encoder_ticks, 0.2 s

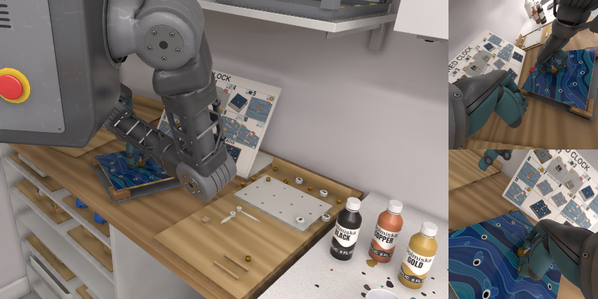R joints 14 16 -49 100 -16 -94 84, 464 -98 931, 0 0 -100, 80 -60 0, 9, tips 14 30 107, 18 63 108, 6 45 63, -10 42 56. L joints 71 14 -90 52 114 -58 -71, 602 1 1024, 0 0 -100, 9 100 0, 0, tips 21 -44 80, 17 -48 124, 7 -44 74, -10 -40 66. Torso joints 622. Base. Camera -573 -341 1522, 89 -1 -45, 2 -100 6
2211,2225,1487,3183,1868,981,2999,9,14,30,107,18,63,108,6,45,63,-10,42,56,2861,2205,1023,2638,3348,1387,1245,0,21,-44,80,17,-48,124,7,-44,74,-10,-40,66,622,0,0,2048

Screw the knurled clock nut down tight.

2209,2204,1496,3167,1850,955,3030,0,20,46,99,21,48,100,6,45,63,-10,43,56,2861,2205,1023,2638,3348,1388,1245,0,21,-44,80,17,-48,125,7,-44,74,-10,-40,67,622,0,0,2048
